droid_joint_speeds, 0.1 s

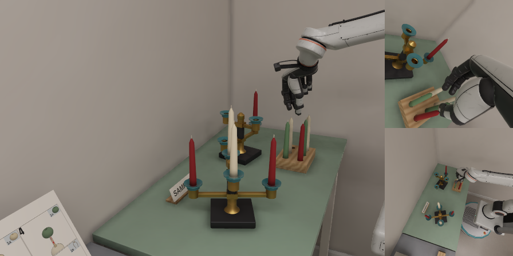R joints 0 -10 117 -61 68 46, 524 -126 245, -7 -16 -98, 66 -75 7, 32, tips 21 40 176, 34 93 178, 9 93 178, -14 57 93, -30 56 85. Torso joints 368. Base. Camera 112 1088 627, 55 -76 -34, -82 -58 -3

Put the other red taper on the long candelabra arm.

[-0.05, -0.07, 0.23, -0.07, -0.06, 0.11, 0.77, 0.000, 0.000, 0.000, 0.000, 0.000, 0.000, 0.000, 0.000, 0.000, 0.000, 0.000, 0.000, 0.000, 0.000, 0.000, 0.000, 0.000, 0.000, 0.00]
